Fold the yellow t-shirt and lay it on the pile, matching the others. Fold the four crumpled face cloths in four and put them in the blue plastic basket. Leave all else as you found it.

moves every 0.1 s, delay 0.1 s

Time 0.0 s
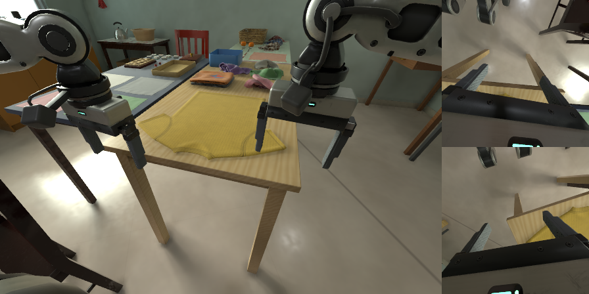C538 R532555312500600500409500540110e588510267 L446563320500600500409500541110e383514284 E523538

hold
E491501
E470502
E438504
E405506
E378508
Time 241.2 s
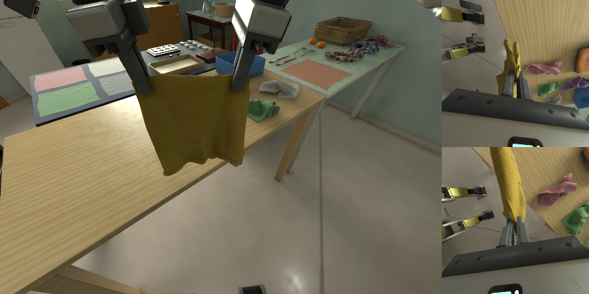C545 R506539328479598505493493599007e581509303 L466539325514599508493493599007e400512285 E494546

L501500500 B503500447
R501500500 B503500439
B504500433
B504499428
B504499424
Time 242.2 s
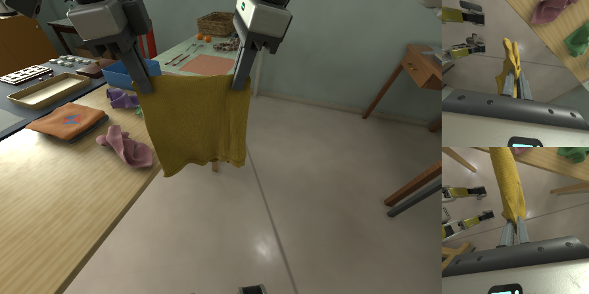C545 R507539328479598505493493600007e580509304 L466539325514599508493493600007e399512283 E494546

B504499432
B504499437
B503500444
R499500500 B502500453
L499499499 B502500462
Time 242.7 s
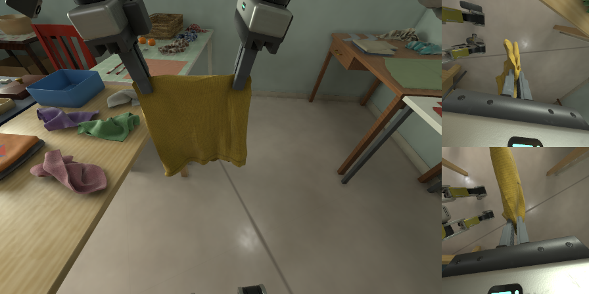C545 R507539328479598505493493600007e581509303 L466539325513599508493493600007e400512285 E494546

B502500472
L499500500 B501500482
R499499500 B501500492
L498500499500500500500 B505500499
R499500500 L499500500 B514500501
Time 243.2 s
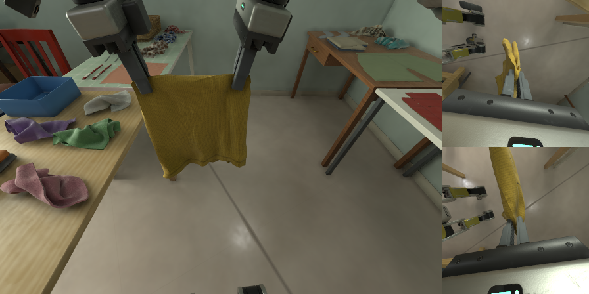C545 R506539328479598505493493599007e582509302 L466539325513599508493493600007e401512286 E494546

B526500500
B537500499
B546500500
B554500500
B560500499
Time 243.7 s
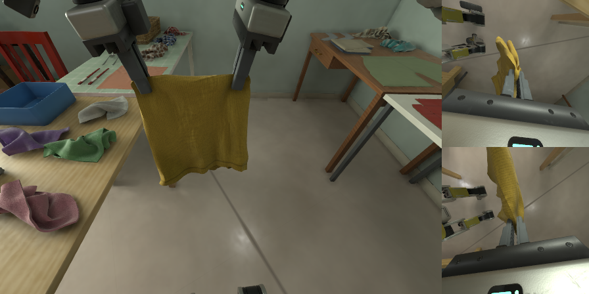C545 R506539328479598506493493599007e582509299 L466539325513599508493493600007e401512284 E494546

B564500499
B566500500
B566500500
B564500500
B560500499
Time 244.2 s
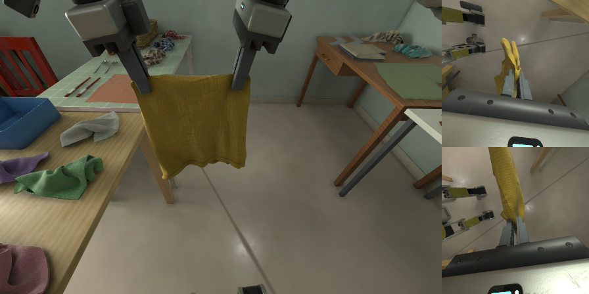C545 R506539328479598505493493600007e582509298 L466539325513599508493493600007e402512283 E494546

B555500499
B548500500
B540500500
B530500500
B519500500
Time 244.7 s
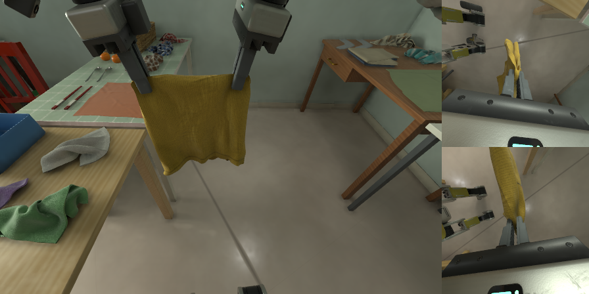C545 R506539328479598505493493600007e582509300 L466539325513599507493493600007e401512284 E494546

B508500500
B502500503
B501500509
B504500517
B506500524
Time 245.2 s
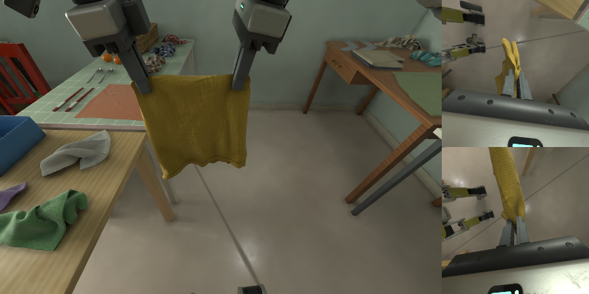C545 R506539328479598506493493599007e583509301 L466539325513599508493493600007e402512287 E494546

R499500501 L499500500500500500500 B508500531
B510500538
R499500500500500500500 L499500500 B512501544
B513501550
B515501556
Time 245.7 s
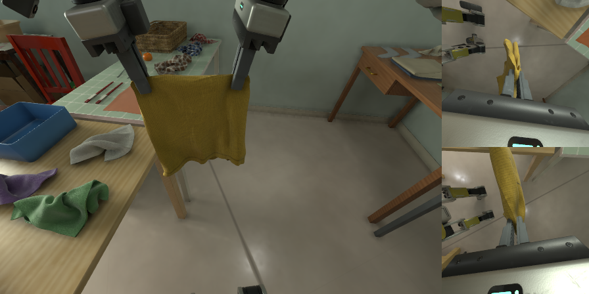C545 R506539328479598505493493599007e583509299 L466539325513599508493493600007e402512287 E494546

B516500562
B517501566
L499500500 B517501570
R499499499500499500500 L499500500500499500500 B518501574
B519501577
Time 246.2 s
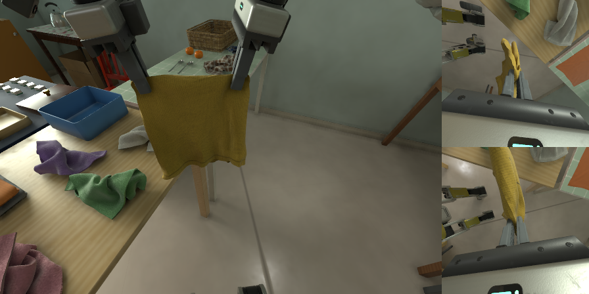C545 R506539328479598505493493600007e584509298 L465539325513599508493493600007e403512288 E494546

R500500500 L500500500 B521502580
B521502582
R499500500 B521502583
B521502583
B521501583
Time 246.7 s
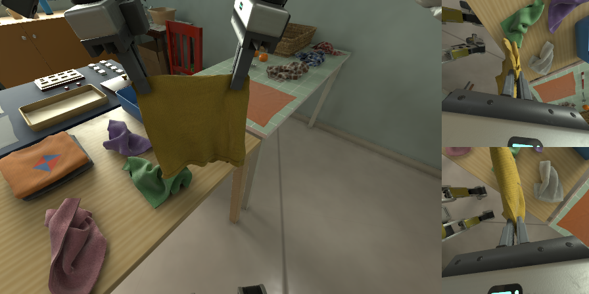C545 R506539328479598505492493599007e584509298 L465539325513599508493493599007e403512288 E494546

B521501583
R500500500 B521502582
B520502580
B519501577
B518501574
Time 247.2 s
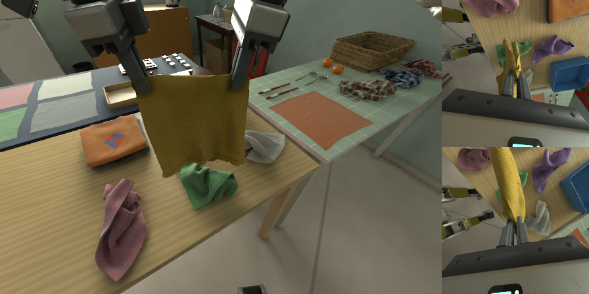C545 R506539328479598505493493599007e584509298 L465539325513599508493493599007e403512288 E494546

B518501570
B517501566
B516501561
B514501556
B512501550
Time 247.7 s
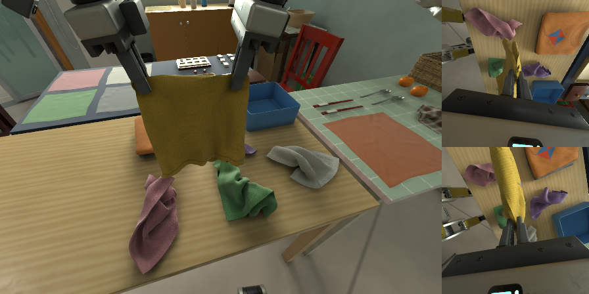C545 R506539328479598505493493599007e583509299 L465539325513599508493493599007e402512287 E494546

B511500544
R501499499 B510500537
L501500500 B508500531
R501500500 B506500524
B504500517
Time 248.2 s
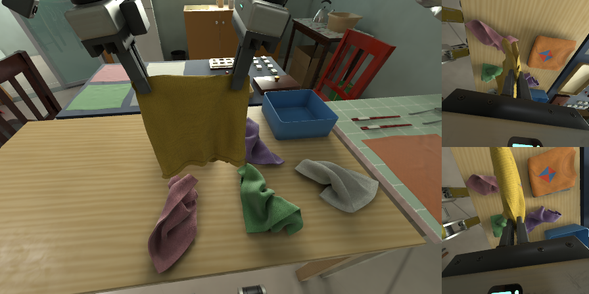C545 R506539328479598505493493599007e583509301 L466539325513599508493493599007e402512287 E494546

R501500500 L502499500 B502500509
R501500500
hold
L500500500
hold
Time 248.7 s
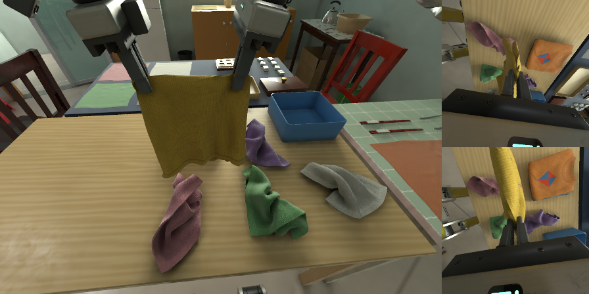C545 R506539328479598505493493599007e582509302 L466539325513599508493493599007e401512286 E494546

hold
hold
hold
hold
hold
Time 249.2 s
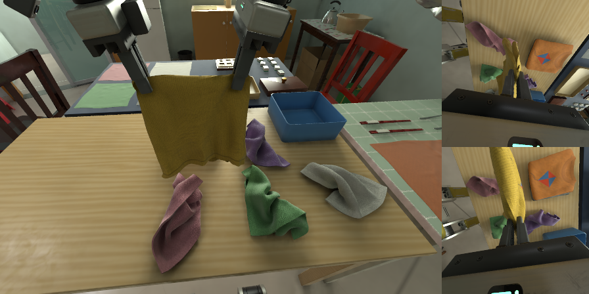C545 R506539328479598505493493599007e582509302 L466539325513599508493493599007e401512286 E494546

hold
hold
hold
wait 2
R499500505501500500500 L499499505501500500500
R498499511502499500500 L498499511502500500500
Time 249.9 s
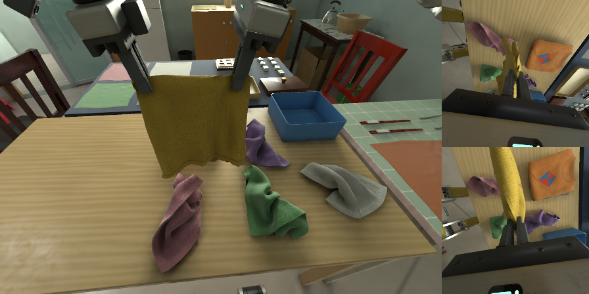C545 R506539328479598505493493599007e582509302 L466539325513599508493493599007e401512286 E494546

R497499516503499500500 L497500516503499500500
R497499519504500500500 L497500518504499501500
R496499522505499501500 L496499521505499501500
R496499525505499501500 L495498524505499500500
R495499527505499501500 L495499526505499500500
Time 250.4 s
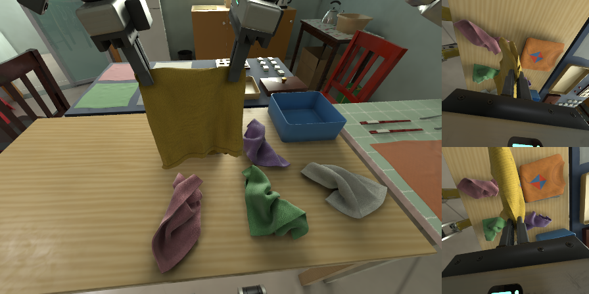C545 R505538337478597511492487599007e579509303 L464538334512598514492487599007e403512288 E494546

R494499528506500500500 L495499527506499501500
R494499529507500500500 L495499528507499501500
R494499529507499501500 L495499529507500501500
R494499530507499501500 L494499530507500501500
R495499530507499501500 L494499530507499500500e507498504
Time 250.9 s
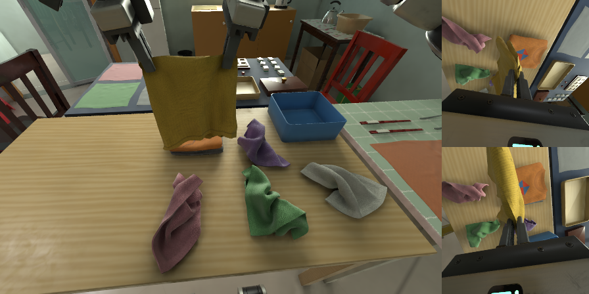C545 R502538352477595521491477597007e573509305 L462538349511596524492477597007e407512290 E494546

R495499529507499501500 L495499528507499500500e507496503
R495499528507500501500 L495499527507499501500
R496499526506500500500 L496499525506499501500
R495500524506500500500 L495500524506499500500
R496500523507500501500 L495500522506500500500
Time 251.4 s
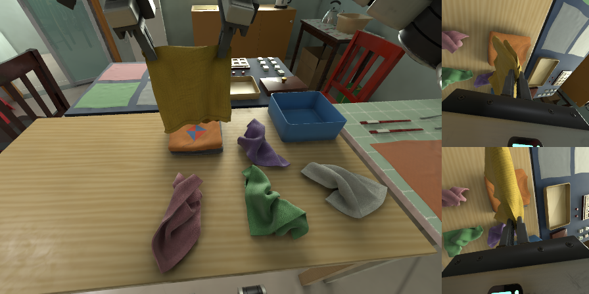C545 R500537368476592531491466594007e565509307 L459537364510593535491466594007e411511292 E494546

R496500522507500501500 L496501522506500501500
R496501522507499501500 L497501522507499501500
R496503523507500501500 L496502523507499501500
R496504523507500501500 L495503523507500501500
R496504523507500501500 L496504523508500501500
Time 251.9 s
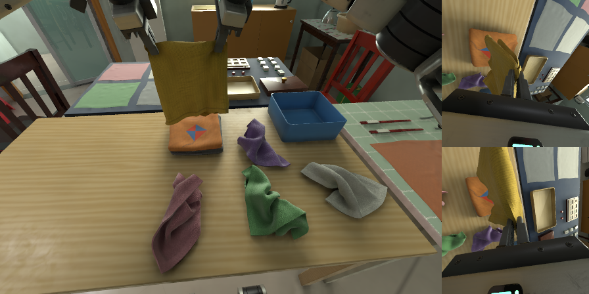C545 R498538381475587542491455589007e560511308 L457538377509589545491455589007e415513294 E494546

R496504523507500501500 L496505523508500500500
R495504523508500501500 L496504523508500501500
R496505522508500501500 L496505522507500501500
R497505521507500500500 L497505521507500501500
R497504521507500501500 L496505520507500501500
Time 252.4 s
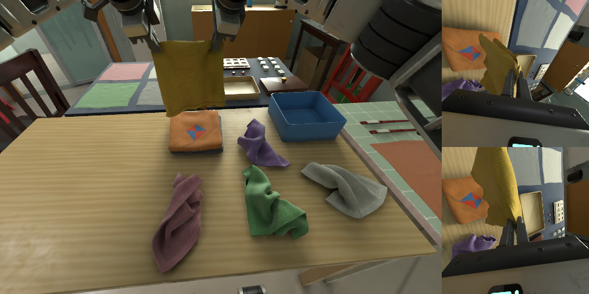C545 R496541393474581553492444582007e554514309 L455541389508582557492444582007e419516296 E494546

R496505519507500501500 L496505519507500501500
R496505517506500501500 L497505518507500500500
R497504516506500501500 L498504516506500500500
R497503514506500500500 L498503513505500501500
R499504512505500500500 L498503511504500501500
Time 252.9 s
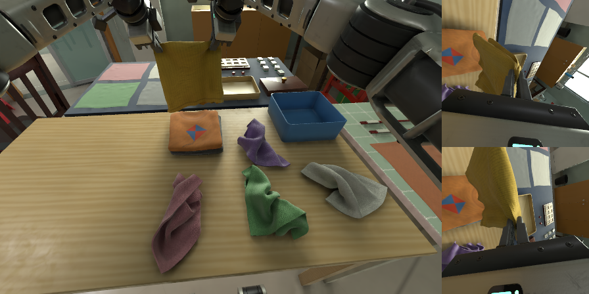C545 R494543403473574561492435575007e547517309 L454544399508575566492435575007e423519298 E494546

R498503509 L498503509504500500500
R499502506503500501500 L499502507503500500500
R499500503
R501500502501501500500
hold
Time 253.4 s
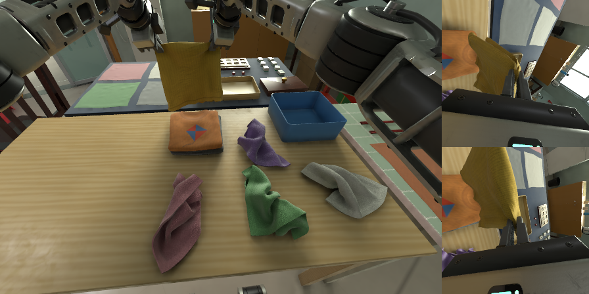C545 R494545407472570566493430571007e544519309 L453545403507572570493431572007e425521299 E494546

hold
hold
hold
hold
hold
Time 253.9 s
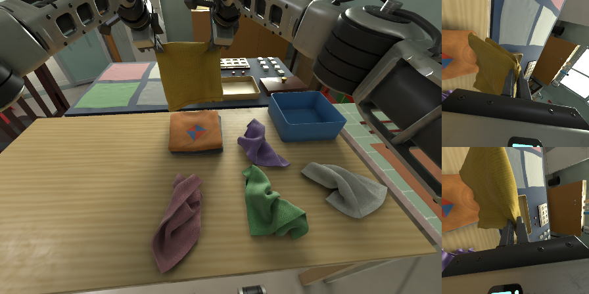C545 R493545407473570566493430572007e543519309 L453545403507572570493431572007e425521299 E494546

hold
hold
hold
hold
hold
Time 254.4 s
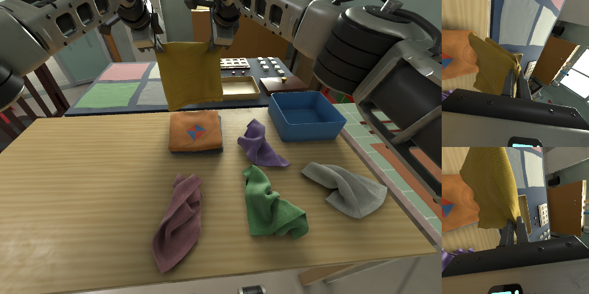C545 R493545407473570566493430572007e543519309 L453545403507572570493431572007e425520299 E494546

R500501502502500500500 L499502503502500500500
R499503505504500500500 L499504506504500501500e499501501
R499506509506500501500 L499506509506500501500e497503499
R499508510507500501500 L499506510507500501500
R499509511508500501500 L499509510508500501500
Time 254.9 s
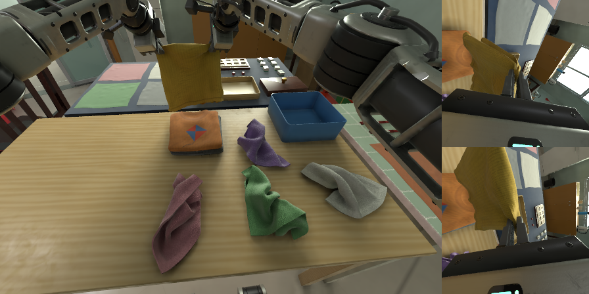C545 R493547410473566570494426567007e544520310 L453547406506567574493426567007e424521299 E494546

R498508511508499501500 L499508511509500501500
R498508511508500501500 L498508511508500500500
R499506511508500501500 L499507510507500501500
R499505508506500501500 L499505508506500501500
R499504506504500501500 L500504506505500500500
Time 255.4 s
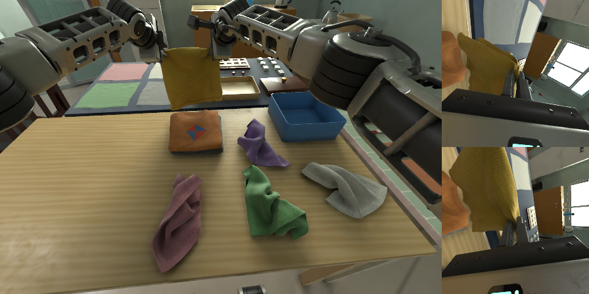C545 R493551416471555578494418556007e544525310 L452551412506556582495418557007e424526299 E494546

R499502503
R500500501501500500500 L500500501
hold
L500499500
R500500500
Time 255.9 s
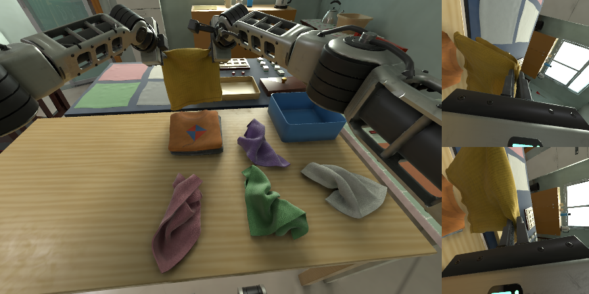C545 R492552417471553580495416554007e543526310 L452552413506554584494416554007e424528299 E494546

hold
hold
hold
hold
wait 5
R500502497 L500502497
